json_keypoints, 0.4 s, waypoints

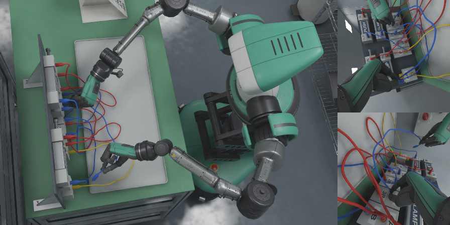R 761 -44 107, 85 -1 -53, 1 100 0, 0, tips 15 37 124, 18 54 126, 6 45 63, -10 42 56, -22 42 51. L 681 235 178, 68 51 -53, -61 79 -4, 0, tips 15 -40 125, 18 -50 125, 7 -45 63, -11 -42 56, -22 -42 51. Base. Camera 720 570 1592, -19 -33 -93, -97 20 13
{"right": {"points": [659.0, -43.2, 170.7, 760.7, -54.4, 107.2, 760.9, -34.4, 107.2], "thumb": [15.4, 36.9, 124.3], "index": [18.4, 53.6, 126.2], "middle": [6.5, 44.7, 63.0], "ring": [-10.0, 42.3, 56.2], "little": [-22.1, 41.8, 50.7]}, "left": {"points": [599.3, 174.1, 241.3, 674.8, 242.5, 177.3, 687.1, 226.8, 178.0], "thumb": [15.4, -40.4, 125.0], "index": [18.4, -50.4, 125.5], "middle": [6.6, -44.7, 62.9], "ring": [-10.5, -42.4, 56.2], "little": [-22.0, -42.1, 51.2]}, "base": [0.0, 0.0, 0.000]}

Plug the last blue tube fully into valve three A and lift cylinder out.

{"right": {"points": [638.0, -43.4, 182.3, 739.4, -61.2, 118.8, 740.2, -31.5, 118.7], "thumb": [15.1, 28.9, 124.1], "index": [15.6, 64.2, 124.8], "middle": [6.5, 43.4, 73.7], "ring": [-9.9, 40.6, 62.9], "little": [-21.4, 38.9, 59.2]}, "left": {"points": [546.4, 125.9, 233.7, 609.5, 206.5, 170.2, 624.2, 193.0, 170.8], "thumb": [16.1, -57.8, 118.4], "index": [19.6, -33.6, 118.3], "middle": [6.6, -44.4, 63.0], "ring": [-10.8, -42.7, 56.1], "little": [-21.6, -42.2, 51.2]}, "base": [0.2, 0.0, 0.000]}
